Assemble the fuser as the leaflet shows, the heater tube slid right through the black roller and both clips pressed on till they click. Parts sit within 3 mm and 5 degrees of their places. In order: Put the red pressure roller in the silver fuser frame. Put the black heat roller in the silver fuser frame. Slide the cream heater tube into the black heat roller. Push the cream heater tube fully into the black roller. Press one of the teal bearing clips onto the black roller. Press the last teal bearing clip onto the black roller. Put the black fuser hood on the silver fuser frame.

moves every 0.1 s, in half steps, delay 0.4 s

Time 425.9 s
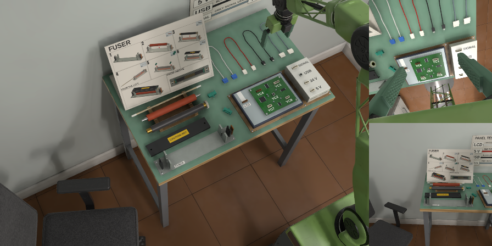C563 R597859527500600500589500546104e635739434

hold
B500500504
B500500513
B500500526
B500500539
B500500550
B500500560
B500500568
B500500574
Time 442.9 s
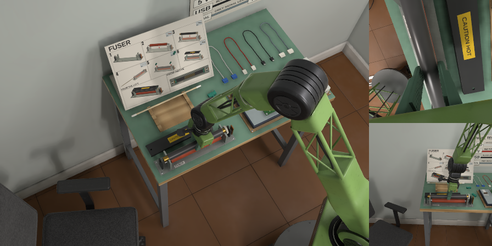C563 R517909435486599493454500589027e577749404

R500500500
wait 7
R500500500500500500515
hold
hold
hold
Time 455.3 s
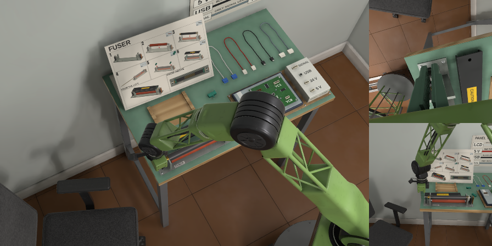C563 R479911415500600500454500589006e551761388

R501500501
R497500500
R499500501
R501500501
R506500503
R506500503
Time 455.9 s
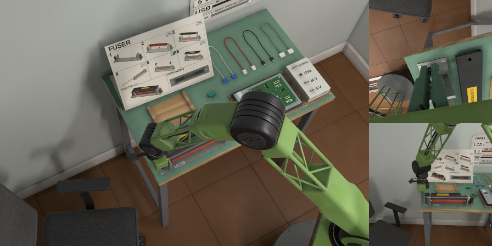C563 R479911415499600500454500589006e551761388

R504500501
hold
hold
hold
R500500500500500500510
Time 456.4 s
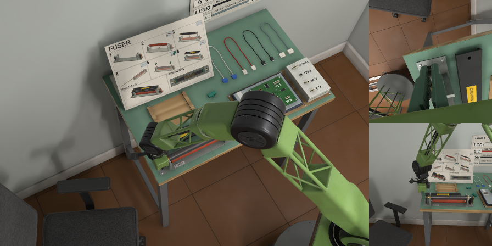C563 R480911416500600500454500589006e552761388

R500500500500500500508
hold
hold
R496500499
R487500493
R480500489
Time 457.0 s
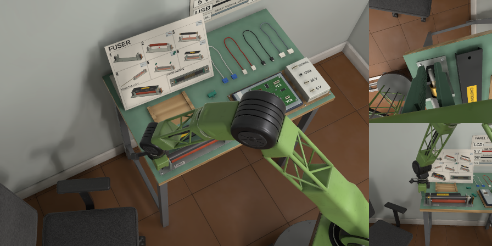C563 R480911415500600500454500589014e552761388

R479500488
R487500485
R498500479500502500500
R505500480
hold
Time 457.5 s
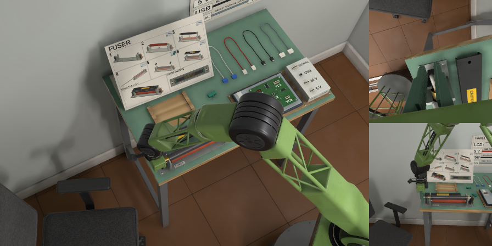C563 R477911414500600500454500589014e550762387

hold
hold
R504500501
R507500504
R510498504
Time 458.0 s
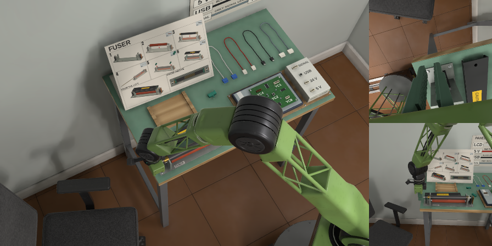C563 R477911410500600500455500589014e550762385

R510500504
R511500505
R510500507
R509500505
hold
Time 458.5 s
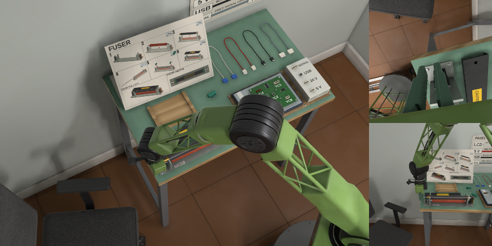C563 R478911411500600500455500589014e550761385

hold
R497488497
R493476496
R491464495
R491460497
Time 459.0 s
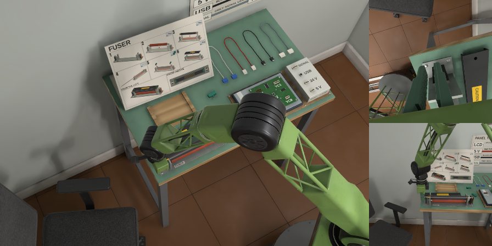C563 R480911412500600500455500589014e552761386

R496460499
R499468499
R500484500
R500494500
hold
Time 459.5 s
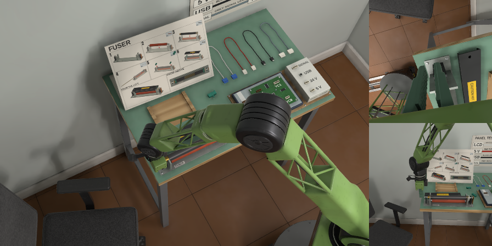C563 R479903411500600500455500589014e554758384

hold
B500500499
B500500491
B500500476
B500500458
B500500444
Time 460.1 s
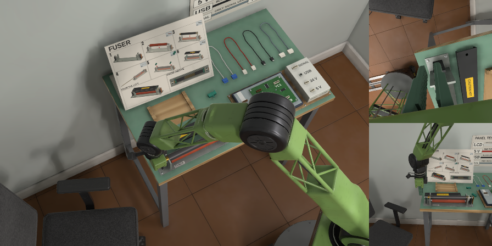C563 R479900411500600500455500589014e556756383

B500500435
B500500432
B500500434
B500500441
B500500452
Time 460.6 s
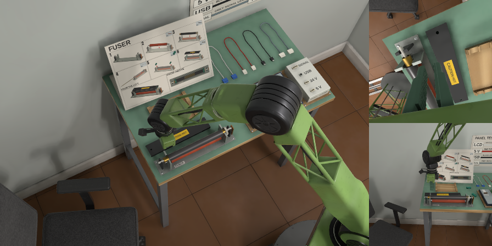C563 R488900432500600500465500594014e562756396

B500500468
B500500485
hold
hold
hold
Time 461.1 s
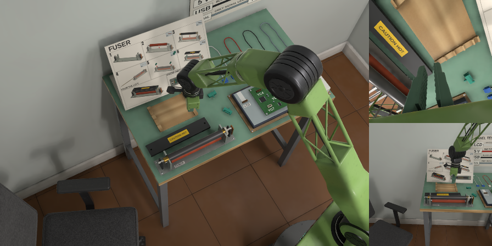C563 R513900472500600500487500599014e577756420

hold
R510502504502510504534
R520504511503520511500
R531504516506532520500
R533504520509544525500
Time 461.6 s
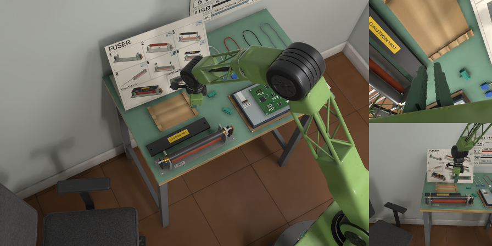C563 R517900476500600500489500599014e579756423

R537504522512552528500
R537504525513554529500
R537502525513554529500
R536502526513556529500
R539502526516556529500
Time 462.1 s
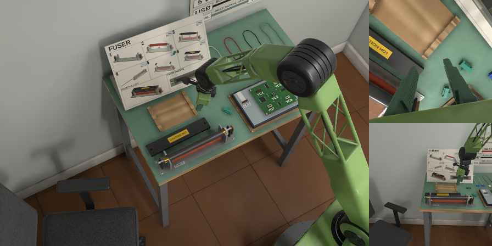C563 R523901480486599507518495598048e586752423

R543502527516554529500
R544506529515550525500
R544510529512544520500
R535518528510530513500
R523522525507518507500
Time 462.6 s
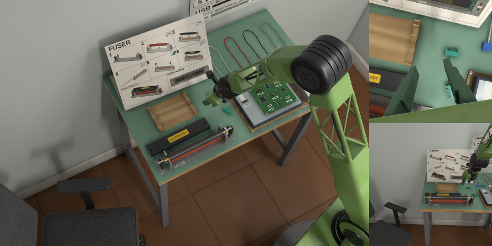C563 R533902487469590532565495576048e594747423

R510516515503508503500
hold
hold
hold
R492520511
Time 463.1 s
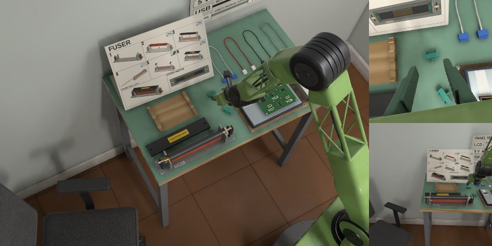C563 R542906494469582549585500553048e595749426

R485540522
R481554529499498499500
R482546527
R485538522
R489528514
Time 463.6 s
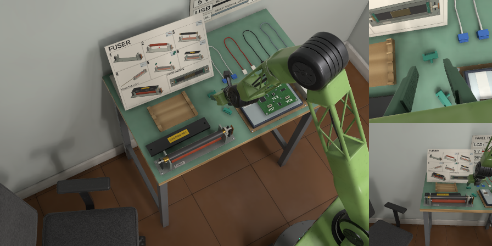C563 R542907494469582549585500553048e594750428

R496512507
hold
R500500500
hold
R500500500500500500460
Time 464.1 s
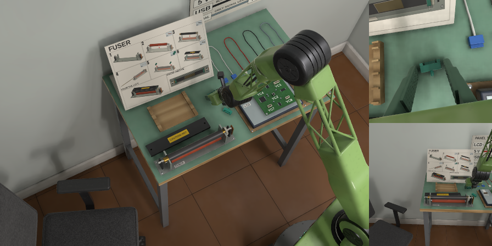C563 R537919501469582548584500554048e587760437

R500500500500500500460
R500500500500500500460
R500500500500500500461
hold
hold
R499496499
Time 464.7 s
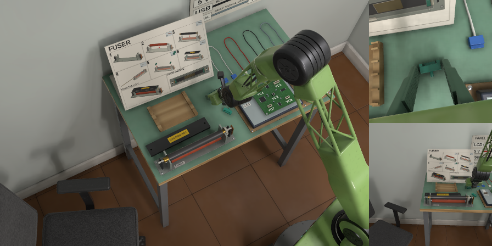C563 R537919501469582548584500554039e587760437

R499478499
R501454496
R504428487497504503500
R504416476492512506500
R506420464479526513500
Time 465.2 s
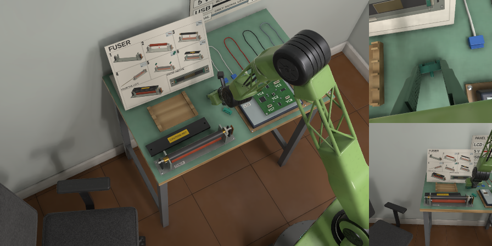C563 R537918501469582548584500554036e587760437

R507436455468540522500
R509454450461546523500
R507468446457546522500
R507478446454546522500
R506486445452546521500
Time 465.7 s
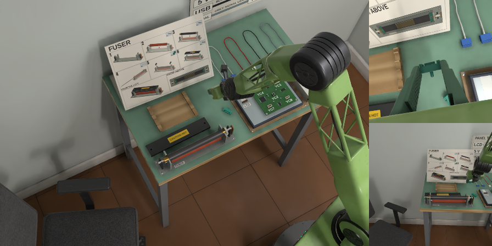C563 R538901496470584545589508545036e596748425

R507492443452546518500
R506496445451544517500
R507498443451544517500
R506502445449544515500
R506502442448542514500
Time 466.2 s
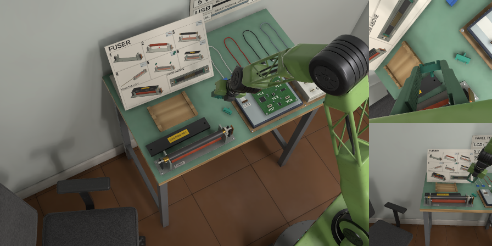C563 R540892482466591525593535496036e605740417

R506504442448542514500
R504506440448542511500
R506510439446540510500
R506516442449534507500
R507522449455528504500
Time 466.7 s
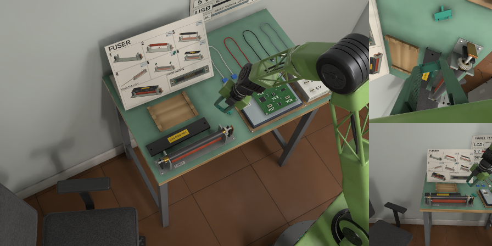C563 R542892467458591499576534444036e609738418

R505530460470518502500
R505534474486510500500
R504524487
R501510496499500499500
R501502499
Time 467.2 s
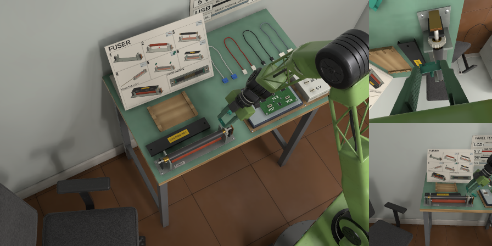C563 R543894451447581476549506413036e609741423

hold
hold
R500506500
R500510500
R500510500
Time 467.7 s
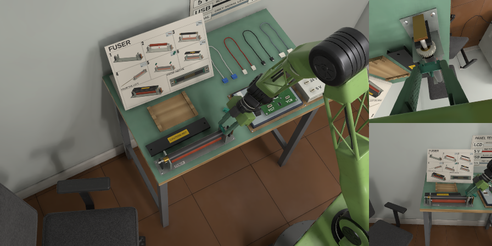C563 R543899448446580473546500411036e607744427

R500508500499500501500
R501504501
R504502504499500504500
R506500503496500510500
R504500501492500514500
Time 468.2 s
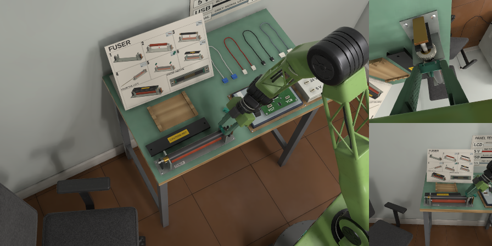C563 R544901448446580473546500411036e606745428

R504500501488500521500
R504502501486500526500
R503502503488500524500
R501502501489500520500
R500502500493500513500
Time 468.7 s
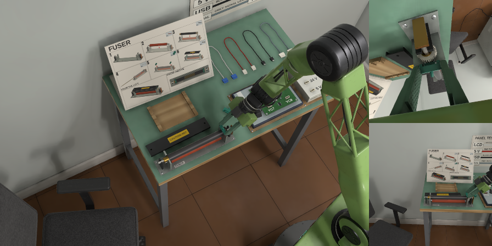C563 R544901448439573469546500411036e607747432

R500504500496500507500
hold
hold
R499508499
R499512499
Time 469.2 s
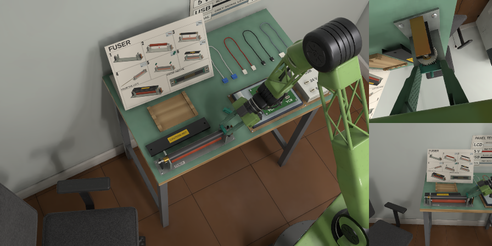C563 R544901448427558463546500411036e607754444

R499516499
R499518499
hold
hold
R499512499
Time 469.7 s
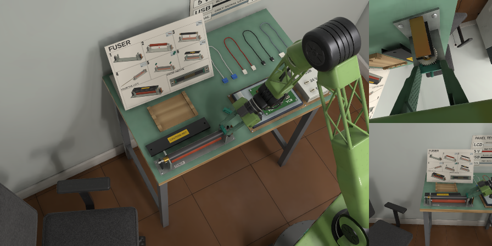C563 R544901448426556462546500411036e607755445

R499508499
R499504499
R499502499
R500500500
hold
hold
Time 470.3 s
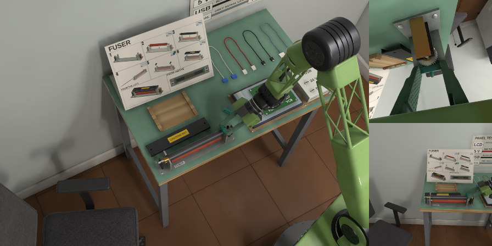C563 R544902448426556462546500411036e607755445

R499498499499500501510
R500498500499500501508
R500500500
hold
hold
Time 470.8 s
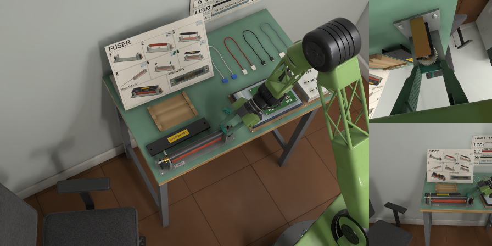C563 R544902448427557463546500411036e607754444

hold
R509488505
R519478509
R526472519501498499500
R528478532501494496500
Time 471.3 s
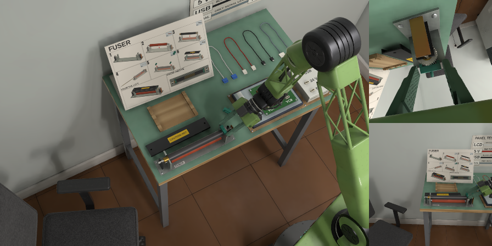C563 R544902448427557462546500411044e607755445

R528494557504482493500
R526512580510468487500
R523524594512458481500
R528522596515454481500
R528524596517454483500
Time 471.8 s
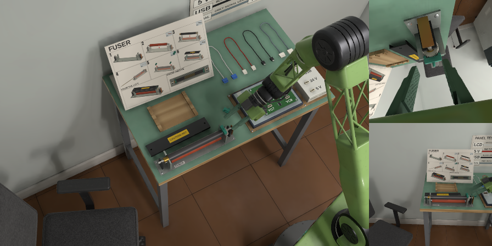C563 R550896454429558460549500413044e613751443

R525526590517460485500
R511528566513474490500
R502530541507486496500
R499520518
R500508506
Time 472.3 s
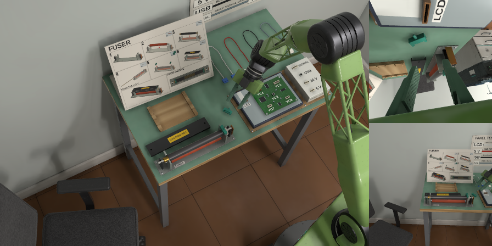C563 R557902478457573447578500437044e613759453

hold
hold
R493520487500498500500
R482536475500496500500
R477546469500496500500
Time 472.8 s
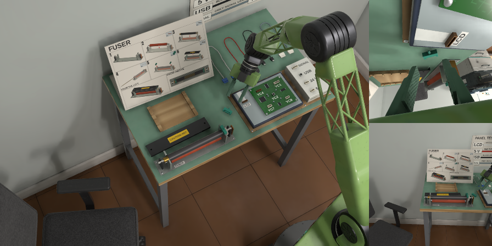C563 R558906486465576446584500445044e611765459

R481542468500496500500
R485536475
R488526483
R496512490
R498504496
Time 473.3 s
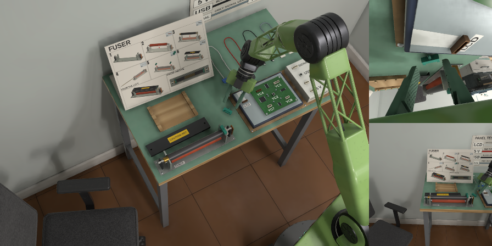C563 R555913482466576445585500447044e606768460

hold
hold
R500500500500500500460
R500500500500500500460
R500500500500500500460
R500500500500500500462
